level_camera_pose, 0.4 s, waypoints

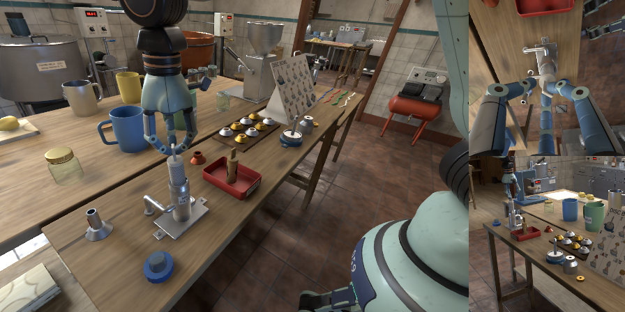R -111 244 379, 1 100 -1, 30 -1 -96, 15, tips 0 -28 146, 9 4 145, -9 4 145. Base. Camera 457, 3 56 83, 100 -6 0
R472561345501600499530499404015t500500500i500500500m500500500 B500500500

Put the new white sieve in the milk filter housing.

R473575345501600499529499404001t500499500i492499497m507499497 B499500500
